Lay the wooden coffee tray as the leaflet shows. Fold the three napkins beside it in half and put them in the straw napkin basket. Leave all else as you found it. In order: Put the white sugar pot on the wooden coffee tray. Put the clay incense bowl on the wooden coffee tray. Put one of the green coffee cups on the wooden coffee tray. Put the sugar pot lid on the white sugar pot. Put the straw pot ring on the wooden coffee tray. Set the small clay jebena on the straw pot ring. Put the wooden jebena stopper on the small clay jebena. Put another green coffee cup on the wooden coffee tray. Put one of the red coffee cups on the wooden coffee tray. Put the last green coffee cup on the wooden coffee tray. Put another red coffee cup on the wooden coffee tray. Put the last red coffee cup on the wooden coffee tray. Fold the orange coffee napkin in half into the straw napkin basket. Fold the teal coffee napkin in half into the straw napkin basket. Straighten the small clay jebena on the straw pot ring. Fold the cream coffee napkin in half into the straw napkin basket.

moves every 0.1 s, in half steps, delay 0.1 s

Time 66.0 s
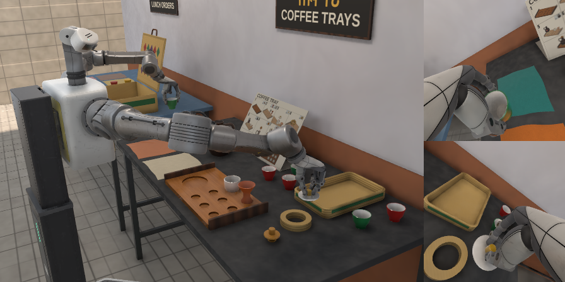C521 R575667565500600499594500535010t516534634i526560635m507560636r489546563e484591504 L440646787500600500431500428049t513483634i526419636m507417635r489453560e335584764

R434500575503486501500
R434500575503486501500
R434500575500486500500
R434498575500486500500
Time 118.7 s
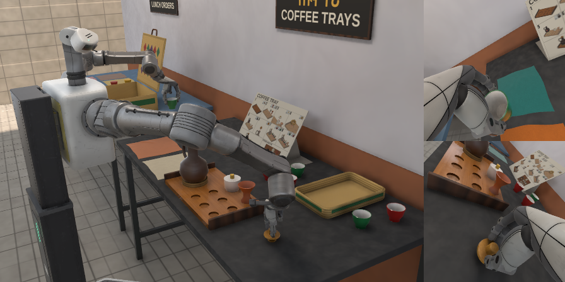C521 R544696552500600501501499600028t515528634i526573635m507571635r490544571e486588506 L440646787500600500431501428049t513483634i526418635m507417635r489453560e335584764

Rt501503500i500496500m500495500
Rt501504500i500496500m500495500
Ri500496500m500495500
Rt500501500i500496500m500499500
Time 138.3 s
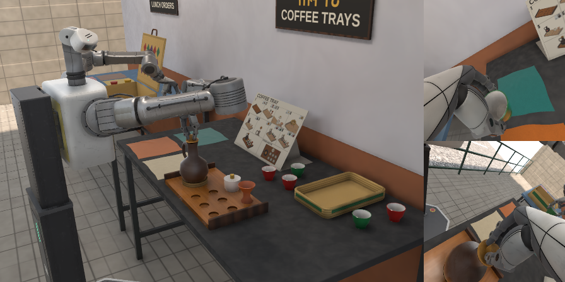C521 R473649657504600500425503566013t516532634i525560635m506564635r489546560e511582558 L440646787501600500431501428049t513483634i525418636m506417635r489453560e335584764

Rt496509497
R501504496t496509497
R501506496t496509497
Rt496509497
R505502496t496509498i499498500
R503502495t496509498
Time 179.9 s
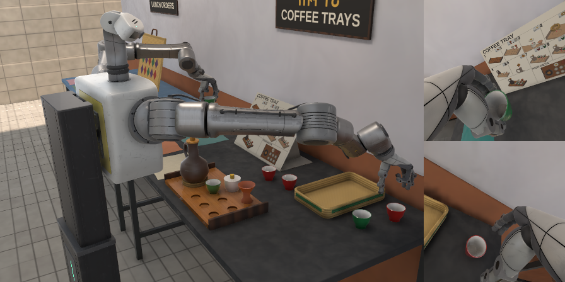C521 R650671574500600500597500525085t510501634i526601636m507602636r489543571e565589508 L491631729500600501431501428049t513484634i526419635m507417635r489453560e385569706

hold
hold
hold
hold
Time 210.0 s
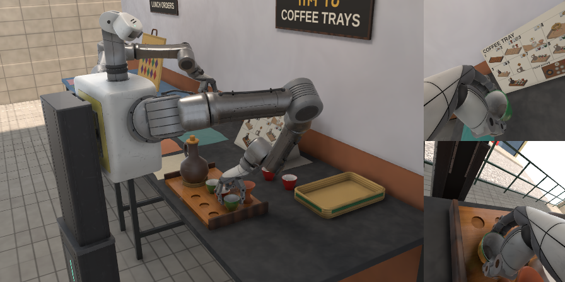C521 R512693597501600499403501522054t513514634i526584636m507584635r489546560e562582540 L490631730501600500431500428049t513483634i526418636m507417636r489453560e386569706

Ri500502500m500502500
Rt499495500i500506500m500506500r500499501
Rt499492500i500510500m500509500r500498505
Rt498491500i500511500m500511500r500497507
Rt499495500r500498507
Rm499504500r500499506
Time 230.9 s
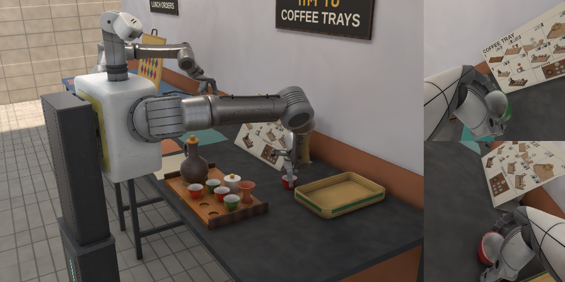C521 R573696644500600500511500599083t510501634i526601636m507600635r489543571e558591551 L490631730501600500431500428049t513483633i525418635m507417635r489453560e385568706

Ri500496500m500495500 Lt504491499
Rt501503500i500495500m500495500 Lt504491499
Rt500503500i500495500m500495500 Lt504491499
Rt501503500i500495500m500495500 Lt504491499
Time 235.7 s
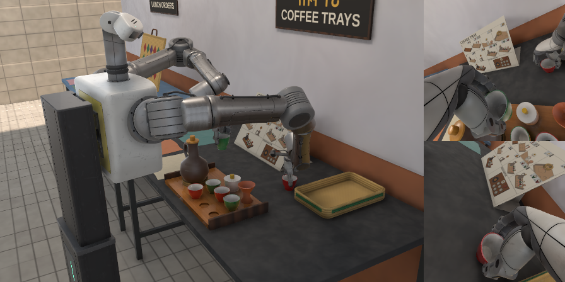C521 R573696644500600500511500599050t513514634i526580635m507580636r489547560e558590551 L504645631501600501455501411049t513483634i525418635m507417636r489453560e465566686

Rt500510499 L451542428499486503500t503491499e574480412
Rt500510499 L450542426498486501500t503491499e571492409
Rt500510499 L450542426498486501500t503491499e566512408
Rt500510499 L452546432501488502500t503491499i500505499e561520406
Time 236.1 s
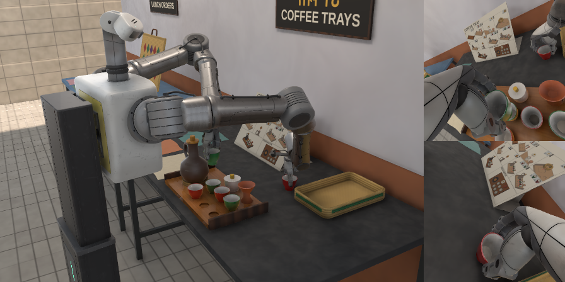C521 R573696644500600500511500599050t513514634i526580635m507580636r489547560e558590551 L493654616501600500464500407049t513483634i525418635m507417636r489453560e481562667

Rt500510499 L459558442501490502500t503491499e551538413
Rt500510499 L468566456498492501500t503491499e535558442
Rt500510499 L482568477t503491500e520564470
Rt500510499 L492558494t503491500
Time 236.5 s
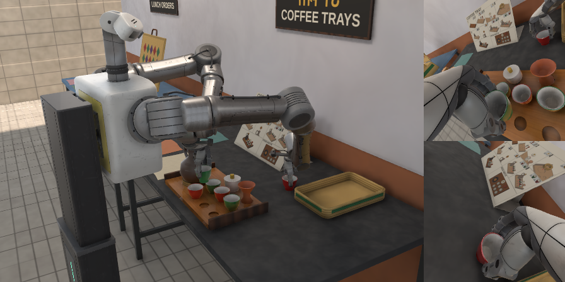C521 R573696643500600500511500599050t513514634i526580635m507580636r489547560e558591551 L486667605500600500471500404049t513483634i526419635m507418636r489453560e493570648

Rt500510499 L496544501t503491500
Rt500510499 L496530499t503490499
R497498499t500510499 L497512499500500500500t503490499
Rt500510499m499495498 L497502499t503490499
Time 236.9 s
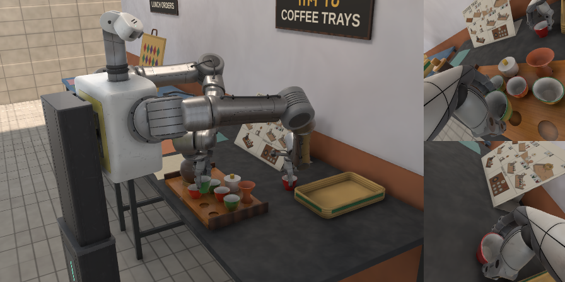C521 R573696644500600500511500599050t513514634i526580635m507580636r489547560e558590551 L486676605500600500471500404049t513483634i526419635m507418636r489453560e494579646

Rt500510499 Lt503491499
Rt500510499 Lt503491499
Rt500510500 Lt503491499
Rt500510500m500495499 Lt503491499
Rt500510499 L496498501t503491499
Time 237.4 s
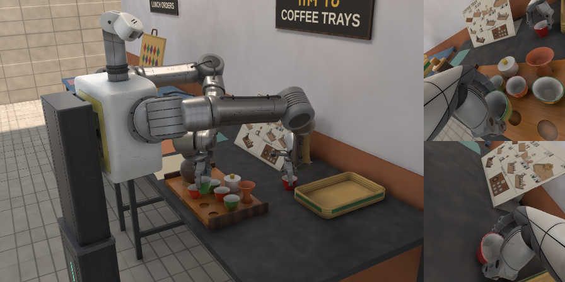C521 R573696644500600500511500599050t513514634i526580635m506580635r489547560e558591551 L486676605500600500471500404049t513483634i526419635m507418636r489453560e494579646

Rt500510499 L497500503t503491499
Rt500510499 Lt503491499
Rt500510499 Lt503491499
Rt500510499 Lt503491499
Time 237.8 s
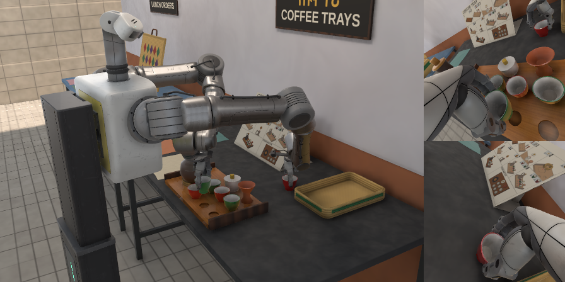C521 R573696644500600500511500599050t513514634i526580635m507580635r489547560e558591551 L486676605500600500471500404049t513483634i526419635m507418636r489453560e494579646

Rt500510499 Lt503491499
Rt500510499 L496504499t503491499
Rt500510499 L496514501t503491499
Rt500510499 L498528501501500502500t503491499
Rt500510499 L498536501t503491499
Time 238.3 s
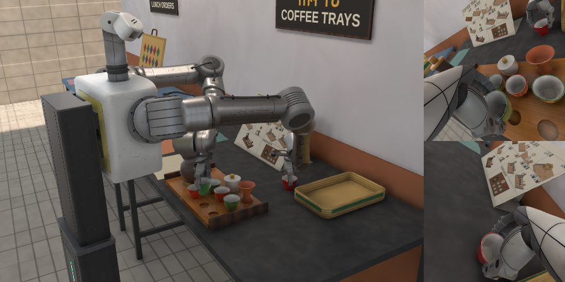C521 R573696643500600500511500599050t513514634i526580635m507580635r489547560e558591551 L486679605500600500471500404049t513483634i526419635m507418636r489453560e494580646

Rt500510499 L498538501499500503500t503491500
Rt500510499 L496536501t503491500
Rt500510499 L496528501t503490499
Rt499510499 L498520501500500500500t503490499
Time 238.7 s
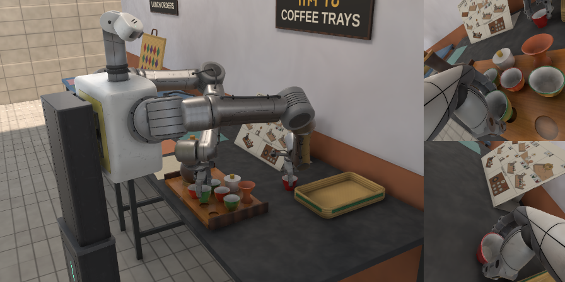C521 R573696644500600500511500599050t513514634i526580635m507580635r489547560e558591551 L486687605498600500471499404049t513483634i526419635m507418636r489453560e494587645

Rt499510499 L498510501t503490499
Rt499510499 Lt503491499i499505500
Rt499510499 Lt503491499
Rt499510499 Lt503491499
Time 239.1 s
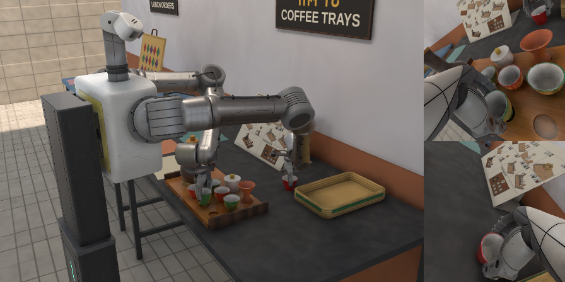C521 R573696644500600500511500599050t513514634i526580635m507580635r489547560e558591551 L486689605498600500471499404049t513483634i526418635m507418636r489453560e494589645

Rt499510499 Lt503491499
Rt499510499 L498502501t503491499
Rt499510499 L498504501497500499500t504491499
Rt499510499 L498506501t504491499
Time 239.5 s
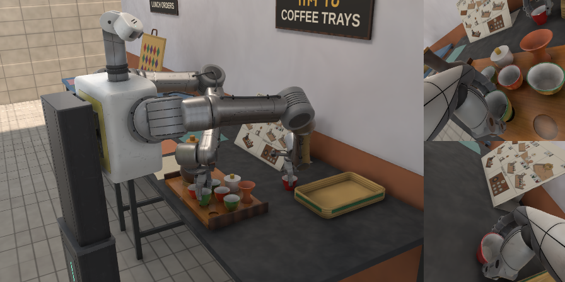C521 R573696644500600500511500599050t513514634i526580635m507580635r489547560e558591551 L486689605498600500471499404049t513483634i526418636m507418636r489453560e494589645

Rt499510499 L496508501499500498500t504491499
Rt499510499 L496510501t504491499
Rt499510499 L497508499t504491499
Rt499510499 L498508501t504491499
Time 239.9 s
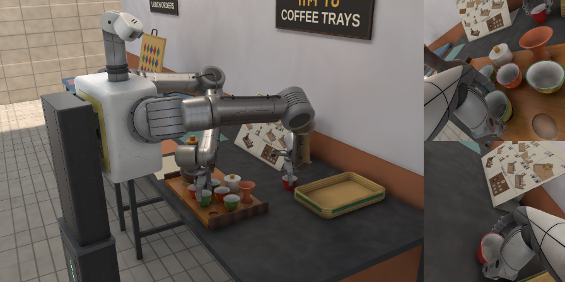C521 R573696644500600500511500599050t513514634i526580635m507580635r489547560e558591551 L486691606499600499471499404049t513483634i526418636m507418636r489453560e494591645

Rt499510499 L498508501t503491499
Rt499510499 L498508501t503491499
Rt499510499 L497508499t503491499
Rt499510499 Lt504491499
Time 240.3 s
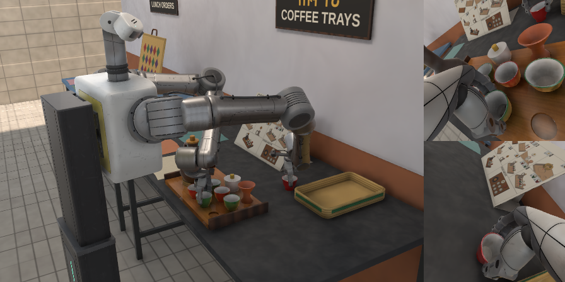C521 R573696644500600500511500599050t513514634i526580635m507580635r489547560e558591551 L486693606498600499471499404049t513483634i526419636m507418636r489453560e494592645

Rt499510499 Lt504490500
Rt499510499 L498502501t503491500
Rt499510499 Lt503491500
Rt499510499 L498498501t504491499m500504499
Rt499510499 Lt504491499
Rt499510499 Lt504491499
Rt499510499 Lt503491499
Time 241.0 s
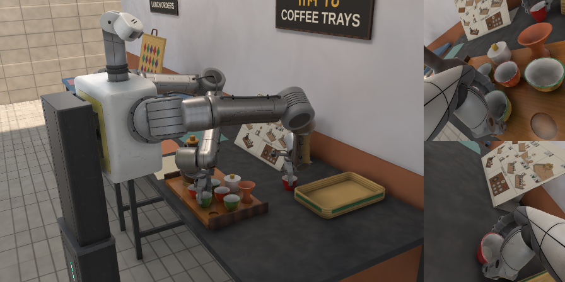C521 R573696644500600500511500599050t513514634i526580635m507580635r489547560e558591551 L486693606498600499471499404049t513483634i526419636m507418636r489453560e494592645

Rt499510499 Lt503491499i499504499
Rt499510499 Lt502496500i500502500m500502500
Rt499510499 Lt500501500i500500501m500500501
Rt499510499 Li500499500m500499500
Rt499510499 Lt500501500
Rt499510499 Lt500501500i500499499m500499499
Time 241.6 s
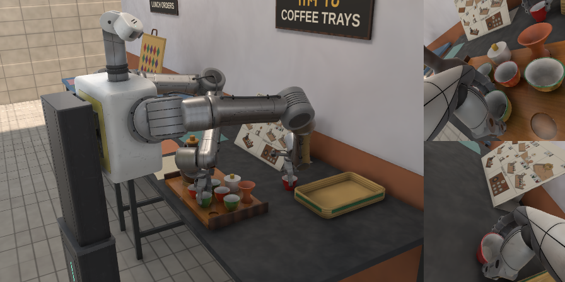C521 R573696644500600500511500599050t513514634i526580635m507580635r489547560e558591551 L486693606499600499471499404051t513485634i526418636m507417636r489453560e494592645

Rt498510499 Lt500501500i500498500m500498500
Rt498510499 Lt499505500i500494500m500494500r500501501
Rt498510499 Lt499507500i500490500m500491500r500502505
Rt498510499 Lt499509500i500489500m500490500r500503507
Rt498510499 Lt499505500r500503507
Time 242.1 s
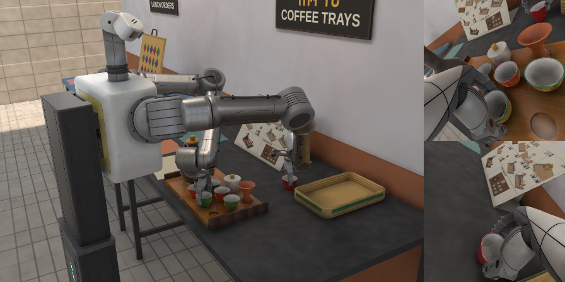C521 R573696644500600500511500599050t513514634i526580635m507580635r489547560e558591551 L486693606499600499471499404065t512490634i526409636m507409636r489455563e494592645

Rt498510499 Lr500501506
Rt498510499
Rt498510499 Lr500500503
Rt498510499
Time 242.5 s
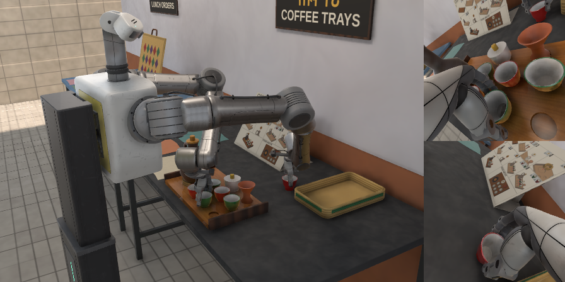C521 R573696644500600500511500599050t513514634i526580635m507580635r489547560e558591551 L486693606499600499471499404073t511494634i526404636m507405636r489456571e494592645

Rt498510499
Rt498510499
Rt498510499
Rt498510499 L497490499
Rt498510499 L497476499
Rt498510499 L496456501
Rt498510499 L496436501
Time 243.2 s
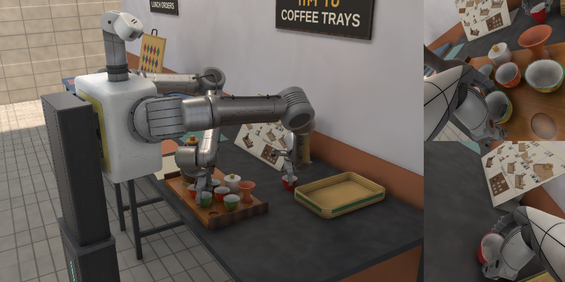C521 R573696644500600500511500599050t513514634i526580635m507580635r489547560e558591551 L486691605499600499471499404073t511494634i526404636m507405636r489457571e494591645

Rt498510499 L498420501
Rt498510499 L498410501
Rt498510499 L502406506
Rt498510499 L507406515500502500500
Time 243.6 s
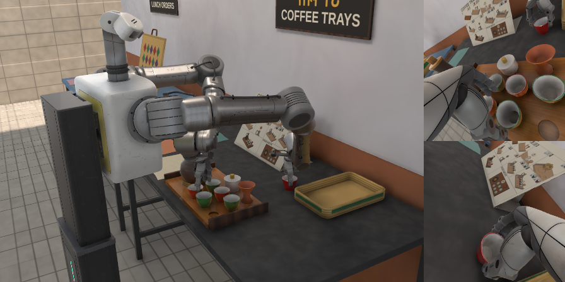C521 R573696644500600500511500599050t513514634i526580635m507580635r489547560e558591551 L486676606499600499471499404073t511494634i526404636m507405636r489457571e494578647

Rt498510499 L517416530500506500500
Rt498510499 L529428549500510500500
Rt498510499 L538440563500514500500
Rt498510499 L542448568500514500500
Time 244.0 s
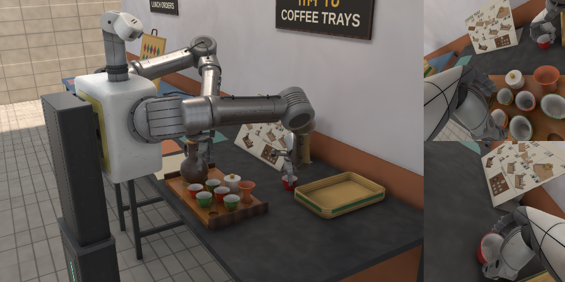C521 R573696643500600500511500599050t513514634i526580635m507580635r489547560e558591551 L490658611499600499467499406073t511494634i526404636m507405636r489457571e487561656

Rt498510499 L544452569502514499500
Rt498510499 L544452569501514497500
Rt498510499 L544452569501516497500
Rt498510499 L544452569501516497500
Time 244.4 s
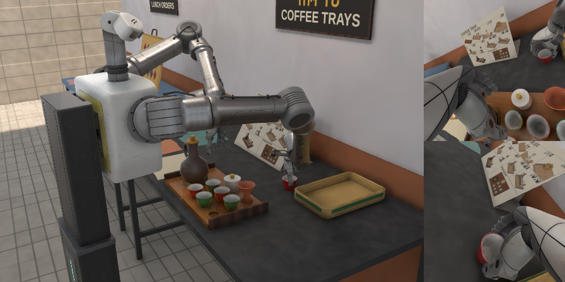C521 R573696644500600500511500599050t513514634i526580635m507580635r489547560e558591551 L500648626499600499457499410073t511494634i526404636m507405636r489457571e473549671

Rt498510499 L541454573501514497500
Rt498510499 L536454575500514500500
Rt498510499 L529458579500516500500e421478548
Rt497510499 L517462583501516497500e418482544
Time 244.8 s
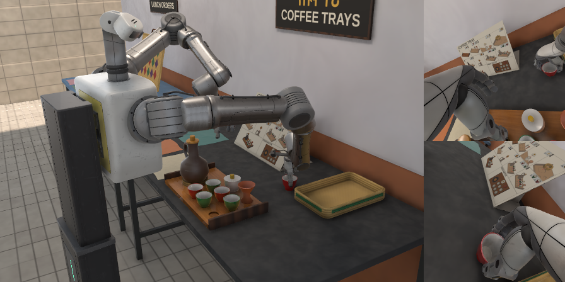C521 R573696644500600500511500599050t513514634i526580635m507580635r489547560e558591551 L509638642499600499447499415074t511494634i526404636m507405636r489457571e457542682

Rt497510499 L501468586501516497500
Rt497510499 L488474589501516497500
Rt497510499 L476480590499516498500
Rt497510499 L464486588500516500500
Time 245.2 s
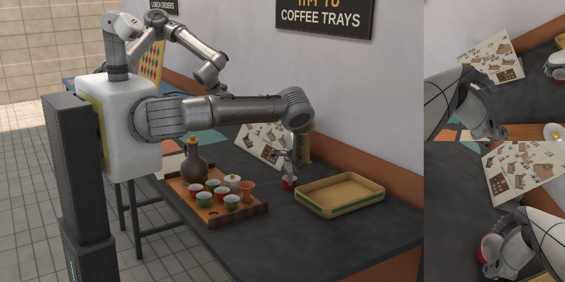C521 R573696644500600500511500599050t513514634i526580635m507580635r489547560e558591551 L510632660500600500437500422074t511494634i526404636m507405636r489457571e438539692

Rt497510499 L460490587502514499500
Rt497510499 L458490584502514499500e401512525
Rt497510499 L457490584500514500500e401512519
Rt497510499 L457490584500514500500e405516513
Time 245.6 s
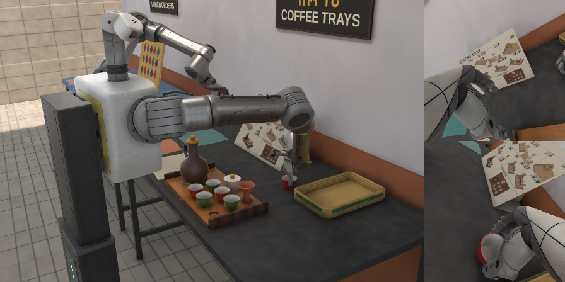C521 R573696644500600500511500599050t513514634i526580635m507580635r489547560e558591551 L503629679500600500429500430074t511494634i526404636m507405636r489457571e415541699

Rt497510499 L458492584500514500500
Rt497510499 L458492584500514500500
Rt497510499 L460492577500514500500
Rt497510499 L467492564502512499500
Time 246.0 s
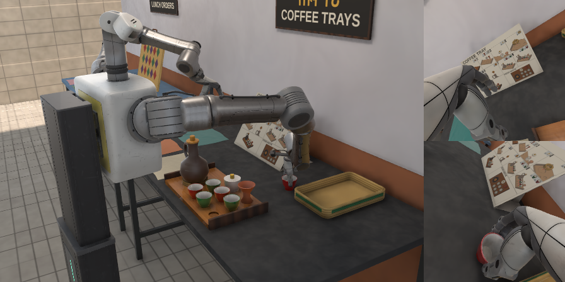C521 R573696644500600500511500599050t513514634i526580635m507580635r489547560e558591551 L494628697500600499422499438074t511494634i526404636m507405636r489457571e395545701

Rt497510499 L474492549502508499500
Rt497510499 L482494535500506500500
Rt497510499 L490496520500504500500
Rt497510499
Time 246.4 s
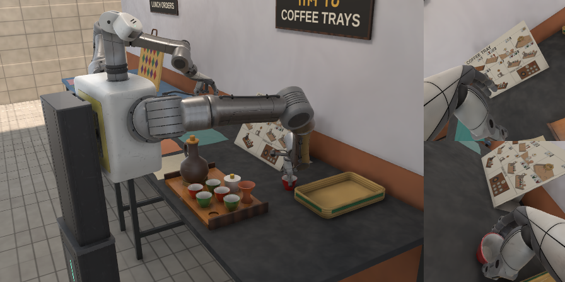C521 R573696644500600500511500599050t513514634i526580635m507580635r489547560e558591551 L488627709500600500418500443074t511494634i526404636m507405636r489457571e384549701

Rt497510499
Rt497510499 L499496496
Rt497510499
Rt497510499
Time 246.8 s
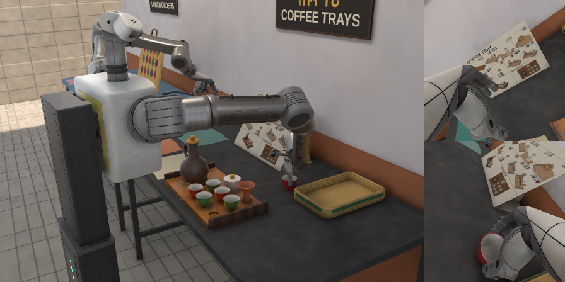C521 R573696644500600500511500599050t513514634i526580635m507580635r489547560e558591551 L488627710500600500417500444074t511494634i526404636m507405636r489457571e383549701

R499488496t497510499
R497474497500498500500t497510499
R496452495500496500500t497510499
R494434494500494500500t497510499
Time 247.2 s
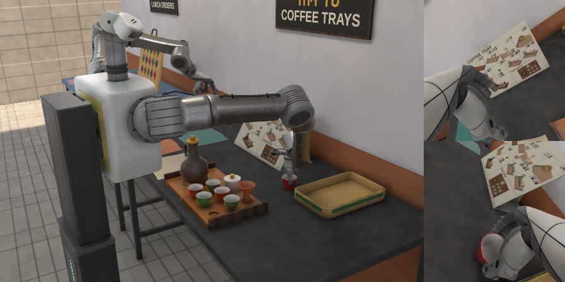C521 R573694644500600500510500599050t513514634i526580635m507580635r489547560e558588551 L488627711500600500417500444074t511494634i526404636m507405636r489457571e383549701

R491420492500492500500t497510499i500496500
R485414488500488500500t497510499
R474418479501482502500t497510499
R460428469499476503500t497510499m500495499
